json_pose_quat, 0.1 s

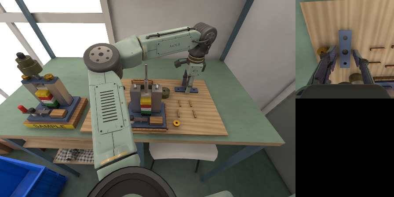R 624 -356 40, 0 0 -100, -93 37 0, 46. Base. Head -17 47. Camera 233 -24 453, 65 -20 -73, -30 -95 0
{"arm": {"position": [0.624, -0.356, 0.040], "rotation": [0.000, 0.561, -0.828, -0.001], "gripper": 0.046}, "base": [0.000, 0.000, 0.000], "head": [-0.303, 0.816]}

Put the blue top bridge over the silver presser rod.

{"arm": {"position": [0.624, -0.356, 0.032], "rotation": [0.000, 0.561, -0.828, 0.000]}}
